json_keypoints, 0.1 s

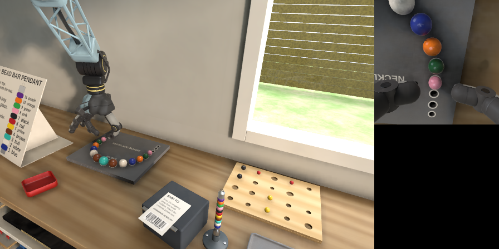R 800 354 38, 0 1 -100, -13 99 1, 35, tips 0 -31 158, 30 121 159, 0 27 160, -30 123 159. Camera 277 -290 480, 79 42 -44, 48 -88 3
{"arm": {"points": [800.3, 353.4, 157.9, 803.4, 326.6, 37.7, 796.4, 381.5, 38.0], "thumb": [0.0, -31.2, 158.1], "index": [30.3, 121.2, 159.5], "middle": [0.0, 27.4, 160.4], "ring": [-30.3, 122.9, 158.6]}}

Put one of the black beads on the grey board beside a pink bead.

{"arm": {"points": [802.7, 335.2, 181.6, 806.1, 308.3, 61.4, 798.6, 363.4, 61.8], "thumb": [0.0, -30.4, 158.2], "index": [30.3, 124.3, 157.2], "middle": [0.0, 28.0, 160.3], "ring": [-30.3, 123.9, 156.6]}}
